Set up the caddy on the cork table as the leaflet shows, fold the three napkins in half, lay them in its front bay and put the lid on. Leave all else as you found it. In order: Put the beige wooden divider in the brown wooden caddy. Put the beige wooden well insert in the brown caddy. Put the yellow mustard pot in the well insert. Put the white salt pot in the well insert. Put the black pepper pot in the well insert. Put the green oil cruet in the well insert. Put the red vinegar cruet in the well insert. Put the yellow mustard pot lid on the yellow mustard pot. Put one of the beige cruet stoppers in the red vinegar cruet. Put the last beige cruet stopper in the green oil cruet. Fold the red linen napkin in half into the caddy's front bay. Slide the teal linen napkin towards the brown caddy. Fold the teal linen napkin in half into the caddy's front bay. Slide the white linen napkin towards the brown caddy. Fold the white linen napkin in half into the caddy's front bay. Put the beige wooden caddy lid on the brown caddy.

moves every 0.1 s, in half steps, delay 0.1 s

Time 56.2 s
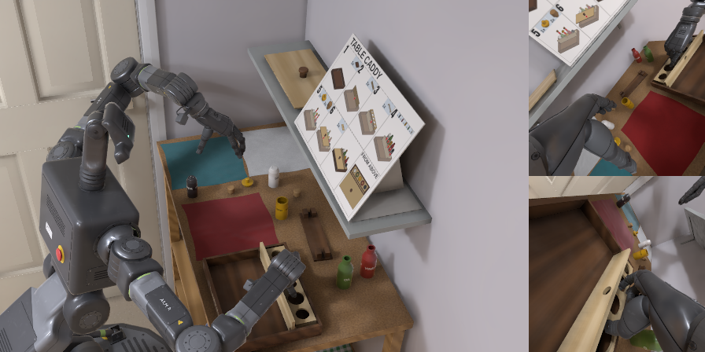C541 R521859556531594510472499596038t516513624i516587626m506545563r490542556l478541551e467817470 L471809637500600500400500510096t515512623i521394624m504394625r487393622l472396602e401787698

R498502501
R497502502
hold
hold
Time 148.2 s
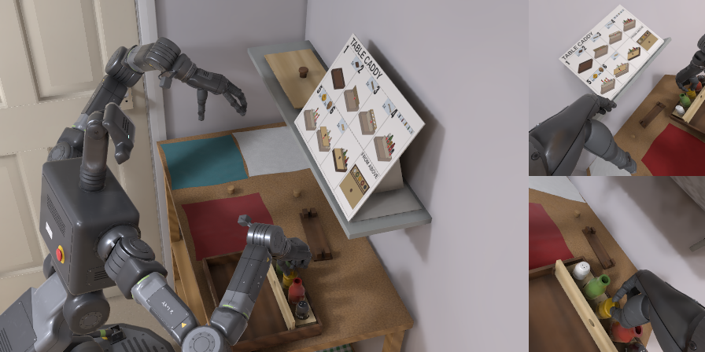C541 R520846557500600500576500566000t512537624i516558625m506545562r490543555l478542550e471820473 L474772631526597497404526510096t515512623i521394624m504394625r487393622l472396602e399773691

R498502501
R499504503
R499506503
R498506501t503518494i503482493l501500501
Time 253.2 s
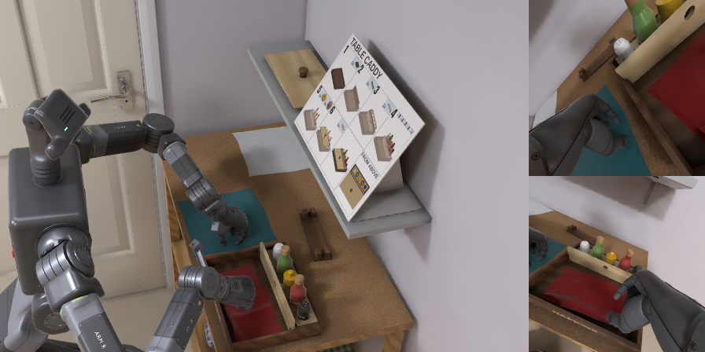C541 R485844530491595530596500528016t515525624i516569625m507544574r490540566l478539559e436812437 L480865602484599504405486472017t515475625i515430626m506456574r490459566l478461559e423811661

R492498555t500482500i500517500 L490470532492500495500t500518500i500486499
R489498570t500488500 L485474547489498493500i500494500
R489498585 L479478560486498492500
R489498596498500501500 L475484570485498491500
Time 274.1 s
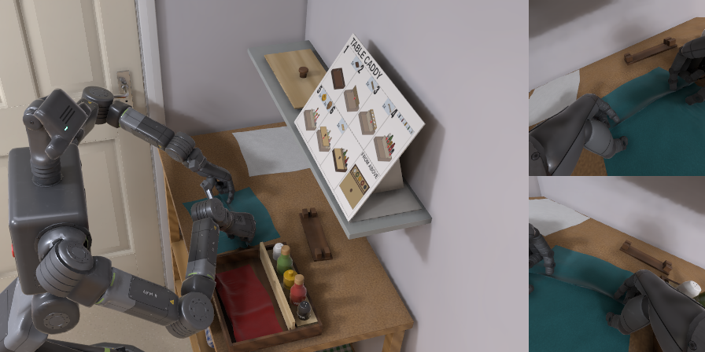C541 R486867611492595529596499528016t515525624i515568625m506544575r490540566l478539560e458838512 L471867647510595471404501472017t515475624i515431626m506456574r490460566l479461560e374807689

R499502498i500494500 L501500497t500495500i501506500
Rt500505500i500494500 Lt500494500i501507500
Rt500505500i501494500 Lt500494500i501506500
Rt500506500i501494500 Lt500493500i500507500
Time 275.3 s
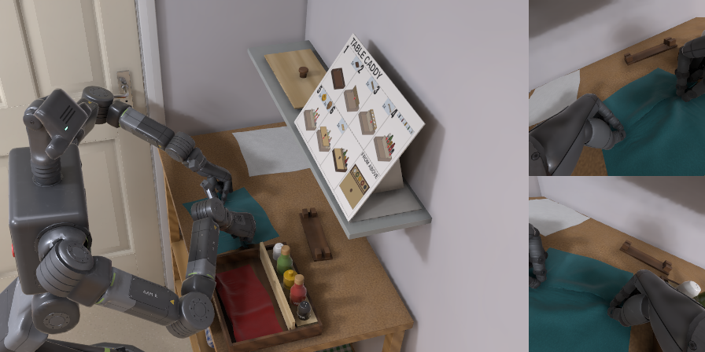C541 R486867611492595529596499528000t515535626i517547624m506544574r490540566l478539560e458838512 L471866647510595471404501471000t515462625i517451625m506456574r490460566l479461560e374807689

R501502497t500511499
Rt500511498 L502500499t500492499
Rt500512496i501493498m500500499 L502502499t500493498i500504499
Rt501520493i503487494m500500497r500500497l501500497 Lt501487495i502511496m500500498r500500498l500500498
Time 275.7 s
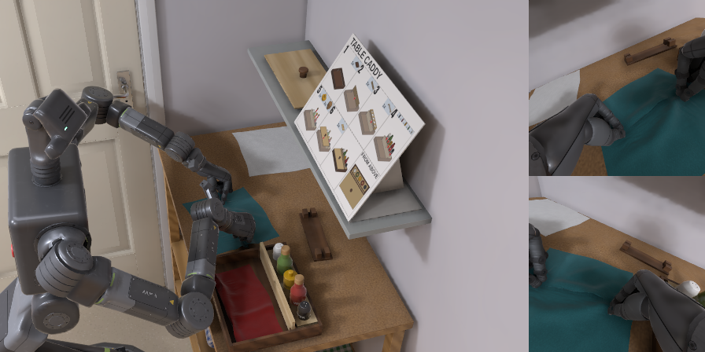C541 R485867611492595529596499528000t515538627i517549625m506544574r490540566l478539560e458838512 L471866647510595471404501472000t515461626i517450625m506456574r490460566l479461560e374806689

Rt502525491i504481491 Lt501480492i503517493m500500497r500500497l500500497
Rm500500497r500500497 Lt502477491i504518491m500500497r500500497
Rm500500497r500500497l501500498 L502500499i503518492m500500497r500500497l501500497
Rm500500497l501500498 Lm500500497r500500497
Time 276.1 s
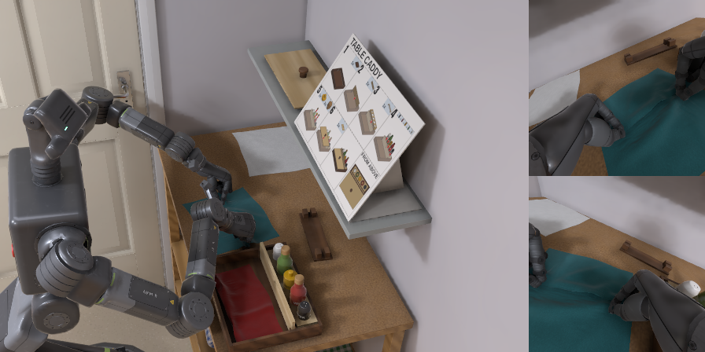C541 R486867611492595529596499528000t515540626i517549625m506544571r490540563l479539557e458838512 L471866647510595471404501471000t515461626i517452625m506456571r490460564l479461557e374807689

Rm500500497r500500497l500500498 Lm500500497r500500497l501499498
Rm500500497r500500497l500500498 L500502500m500500497r500500497l500500498
Rm500500497l500500498 Lm500500497l500500498
Rm500500497r500501497l500501498 Lm500500497r500499497l500500498
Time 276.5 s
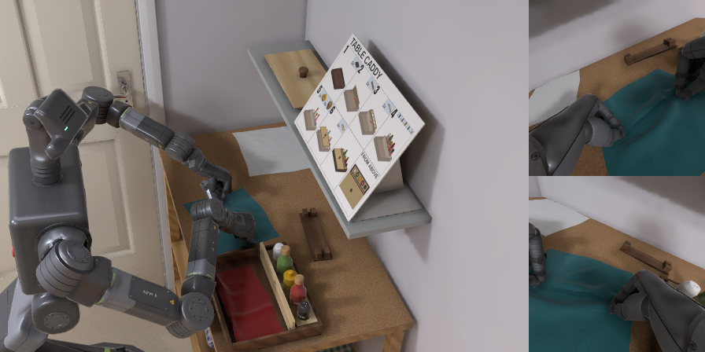C541 R486867611492595529596499528000t515540626i517549625m506544567r490540559l479539554e458838512 L471866647510595471404501472000t515461626i518452624m506456567r490460560l479460554e374807689

Rm500500497l500501498 Lm500500497l500499498
Rm500501498
Rm500501498r500501499l500501499 Lm500499498r499499499l500499499
Rl500501499 Ll500499499
Rr500501499l500501499 Lr500499499
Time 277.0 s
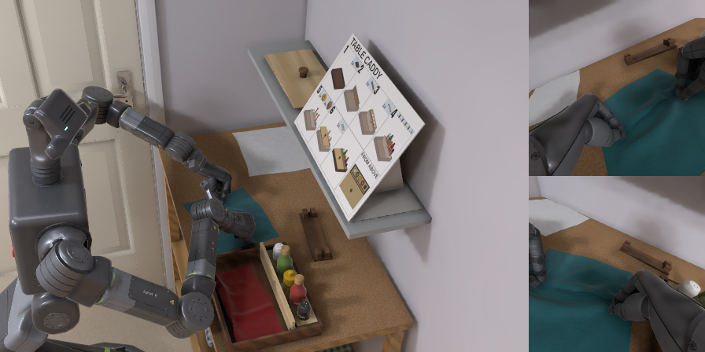C541 R486867611492595529596499528000t515540626i517549625m506545563r490542556l478542551e458838512 L471866647510595471404501472000t515461626i518453624m506455563r490458556l478459551e374807689

Rr499501499 Lr500499499
Rr499502499
Lr500499499
Rr500501500
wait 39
R501496497 L500496500
R501492497 L500490500
R502484499 L502484499
R499480498 L500480496t503480493i502515493
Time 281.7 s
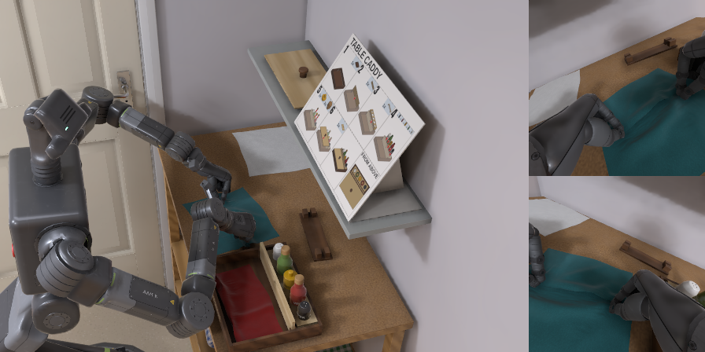C541 R486866611492595529596499528000t514540626i517549625m506545563r490543556l478542551e458838512 L471866647509595471404501471000t513461625i518453624m506455563r490457556l478459551e373806689

R499478498 L498478497t503482494i502513494
R498478497 L498476497t503480493i502515493
R499478498 L499478498t503479492i502517492
R499480498 L499480498t503478492i503518492
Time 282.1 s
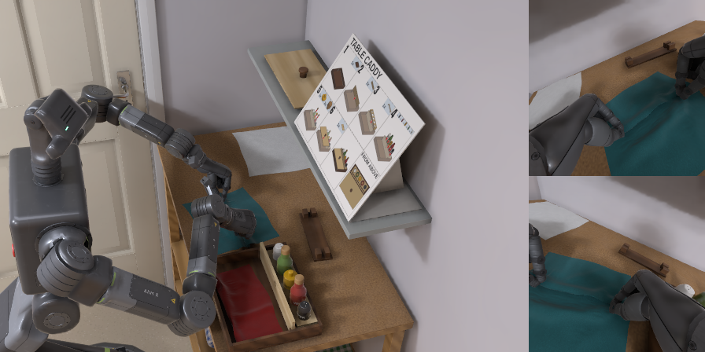C541 R486862611492595529596499528000t514540626i517549625m506545563r490543556l478542551e459836512 L471862647510595471404501471000t514460625i518451625m506455563r490457556l478459551e373805690

R499486498t501509496i501495498 L499486498t503485495i501510496m500500501r500500501
Rt501504498i501500500m500500502r500499502l501499502 L499492498t502497499i500499500m500501503r500500502l500501502
Ri501500500m500499505r500498504l501499504 Li500498501m500501506r500501505l501502504
Rt501506498i501497499m500499506r500498505l501499504 Lt502497499i500497501m500501507r500502506l501502505
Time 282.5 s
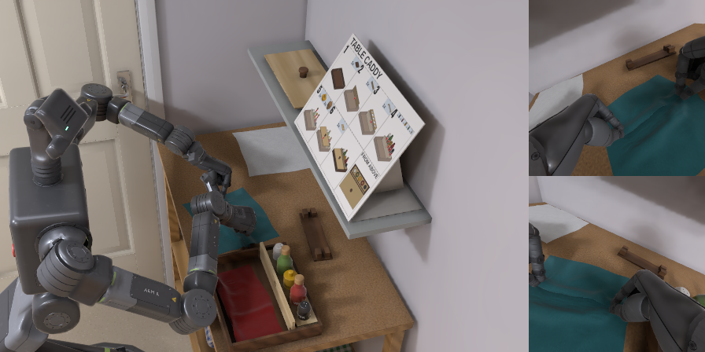C541 R486860611492595529596499528000t514540625i517551626m506545564r490543557l478541552e459836513 L471860647510595471404501471000t513461626i517451625m506456565r490458557l478459552e373804690

Rr500499503 Lt501496499m500500506r500502506l501501505
Rm500500501 Lt501494498i500501499m500500504
Lt501493498i500503499
Lt501495498i500502499m500500499
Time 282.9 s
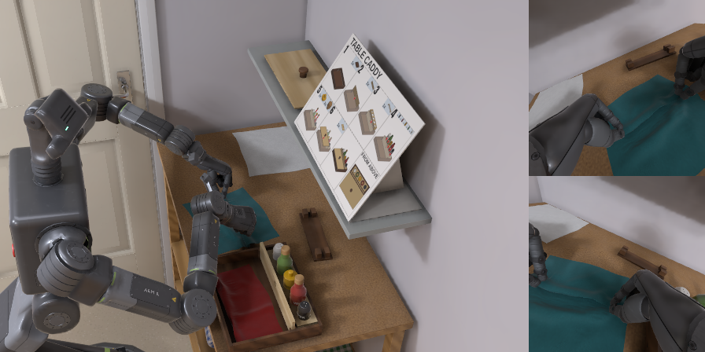C541 R486860611492595529596499528000t514540625i518551626m506544569r490541561l479540555e459836513 L471860647510595471404501471000t514460625i517449625m506456572r490460564l479461558e373804690

Lt501497499i500499500m500500501
Li500498500r500500501l500500501
Ri500497499 Lt501497499m500500502
Rt500505498 Lr500500501l500500501
Lm500500501r500500501
hold
Rt501505498i501497499
Lt501496499
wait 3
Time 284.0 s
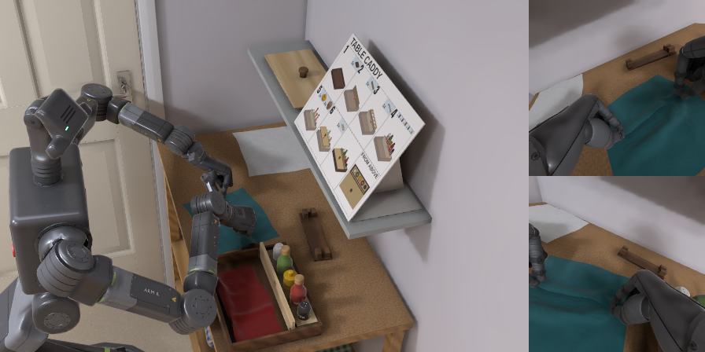C541 R486860611492595529596499528000t514540624i518552625m506544568r490541561l479540555e459836513 L471860647510595471404501472000t513462625i517450625m506457574r490460566l479461559e373804690

hold
Rt500504498i500498499
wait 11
Lt501497499
hold
hold
Lt501496499i500498500
hold
hold
Rt501499500i500503501m500500501r500500501 L499498498501502502500t501501500i499493502
R502498499498498501500t500485501i498517502m500500503r500500502l500499502 L502498499t501514501i499480503
R507498500497496502500t500474501i498528501m500500505r500498503l501498503 L506498501504504502500t501524500i498471501
R513496502495494503500t500475500i498525499m500500505r500498503 L508496505505504504500t500522499i498474499
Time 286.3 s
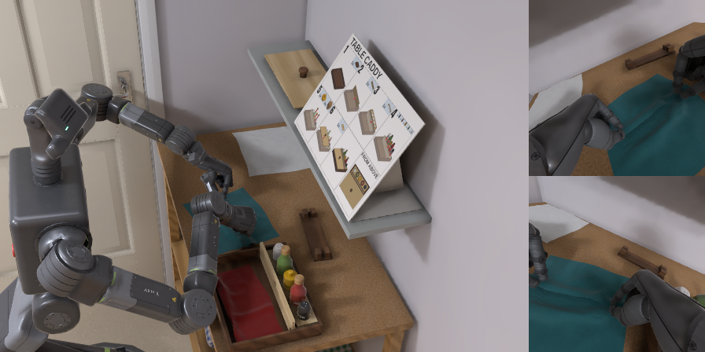C541 R486860611492595528596500528005t514533624i517561627m506544570r490541562l479540556e459835513 L472860647509595471404500472006t514469626i516439628m506457574r490460566l479461559e374804690

R519496500492494503500t500485499m500500502r500499503l500500502 L511494507506506506500i499486497
R523494500490492504500i499505499m500500501 L514492508507508507500t500505499
R527496502489490505500t500499500r500501501l500500501 L518494510508510509500
R530494503489488505500i500499500r500501501l500500501 L519494512509512511500
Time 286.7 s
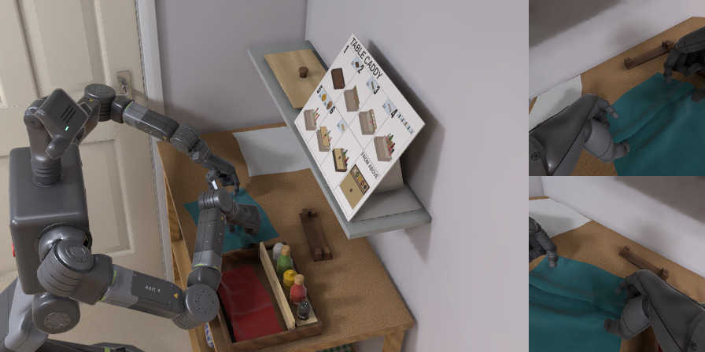C541 R490860611488597523594504533034t514513624i515581626m506544574r490540565l479539559e462832516 L474860649503597475403497477033t514486624i515420626m506456574r490460566l479461559e378804689

R530496503486488504500i500499500 L521494511510512513500
R530496503486488504500 L521494511510512513500
R528500504488488503500t501501500 L519498512509512511500t501499500i500501500
R528500504489488505500i500499500 L517500513508512509500
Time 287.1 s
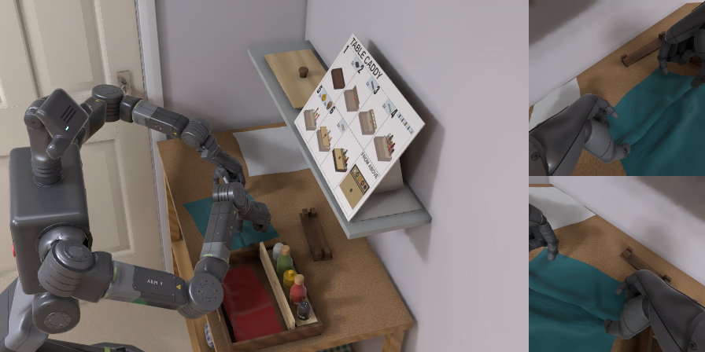C541 R496860612484598512591510540034t514513624i515580626m506544574r490540566l478539560e464826520 L478859652493598481402490484034t514487624i515420626m506456574r490460566l479461559e385804688

R524502501490490504500 L515502509508510509500
R522504501490492504500 L514504508507508507500
R517510501492494503500 L510508505507506507500
R514510500494494501500 L509510504506506506500
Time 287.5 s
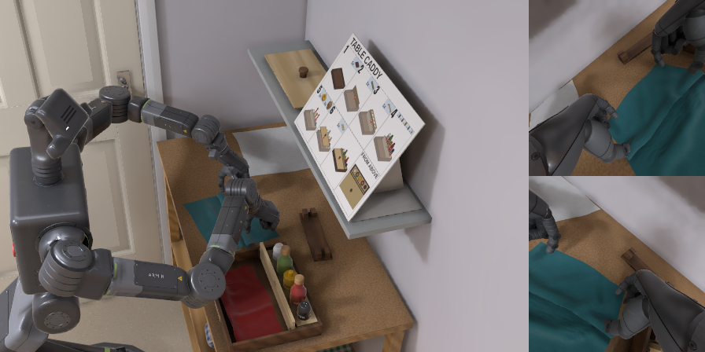C541 R501861612480598504588516545033t515514624i515580626m506544574r490540566l478539560e464823525 L481861655486598486402485490032t515486624i515421626m506456574r490460566l479461559e390804686

R507512500496496500500e501490509 L506508501
R504510500 L503508501501502502500
R501508497 L500508500
R501506497 L499508498
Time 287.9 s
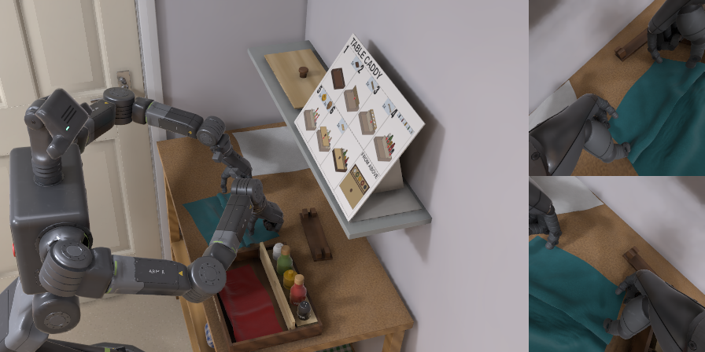C541 R502864613480598501587518547033t515514624i515580626m506544574r490540566l478539560e465821526 L482862656484598488402483492032t515486624i515421626m506456574r490460566l479461559e391804685

R498504497 L499504498
hold
L499498498
R501498497
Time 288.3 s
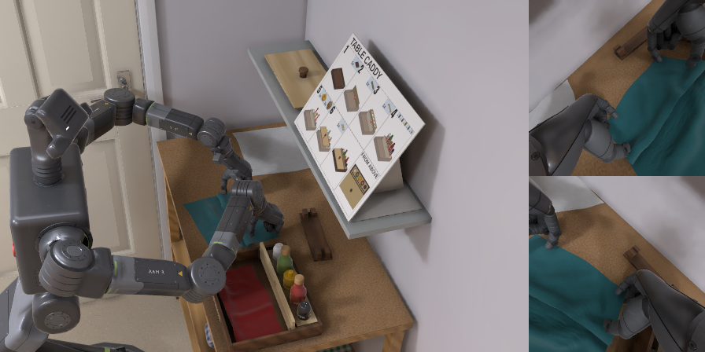C541 R502865613480598501587517546033t515514624i515580626m506544574r490540566l478539560e464822526 L482864656483598488402482493032t515486624i515421626m506456574r490460566l479461559e392805685

hold
R499498498
L499500498
R497502499 L499502498
R499504498 L498504497
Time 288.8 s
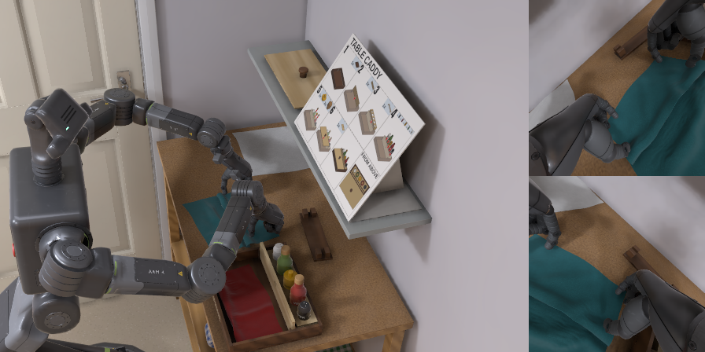C541 R503865613480598501587517546033t515514624i515580626m506544574r490540566l478539560e464822526 L482864656483598488402482492032t515486624i515421626m506456574r490460566l479461559e392805685

R499506498 L498504497
L498504497
R498504497 L499502498
L502502499
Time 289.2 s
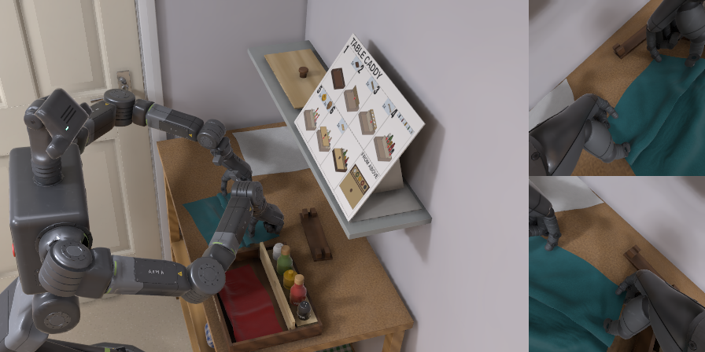C541 R503866613480598502587517546032t515514624i515579625m506544574r490540566l478539560e464822526 L482865656484598488402483492032t515486624i515421626m506456574r490460566l479461559e392806685

R501502497 L504504500
R506504499 L510502501
R512504500 L517502504
R515502502 L523502507i499496500
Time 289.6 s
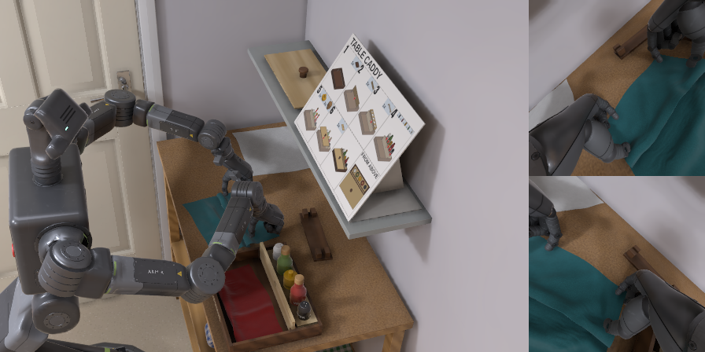C541 R503866613480598502587517547031t515514624i515576625m506544574r490540566l478539560e464822527 L483866656484598488402483493030t515486624i516425625m506456574r490460566l479461559e393806684

R521502503i499505500 L531500509i499493500
R525502506i499507500 L535500511i499492500
R526502505i499508500 L537500510i499491500
R525502503i499509500 L538502512i499491501
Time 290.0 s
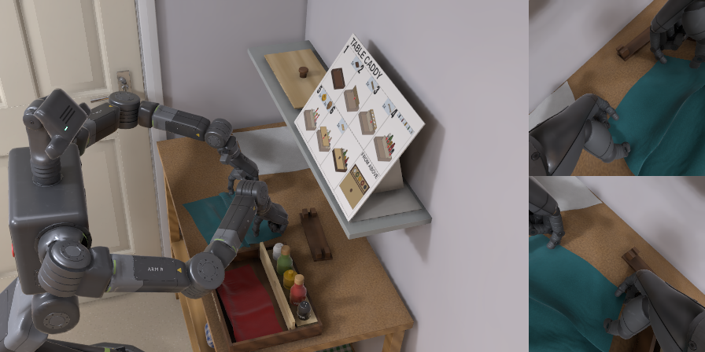C541 R507866614480598501587517547030t515514624i515574625m506544574r490540566l478539560e464820530 L489866658483598488402482493030t515486624i516425625m506456574r490460566l479461559e398807682

R525502503i499510501 L539500509i499490501
R524502504i499510501 L537500510i499489501
R524502504i499510501 L534502509i499488500
R518504503i499510500 L529502508i499488500
